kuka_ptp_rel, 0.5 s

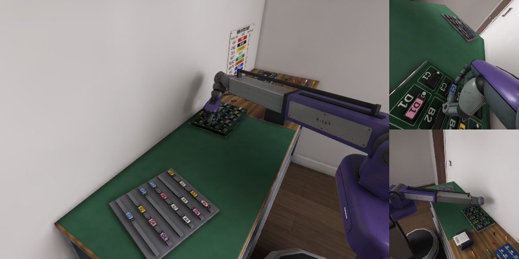R joints 38 83 302 32 -103 -114, 659 -361 30, -5 2 -100, 19 98 1, 11, tips 18 25 105, 17 69 105, 7 33 70, -8 29 64, -18 31 57. Torso joints 674. Base. Camera 393 607 654, 30 -78 -55, -93 -37 2

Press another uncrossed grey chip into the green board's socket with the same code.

PTP_REL {A1 -0.64, A2 -0.27, A3 15.8, A4 -1.56, A5 -3.42, A6 1.40}
GRIP(0.0)
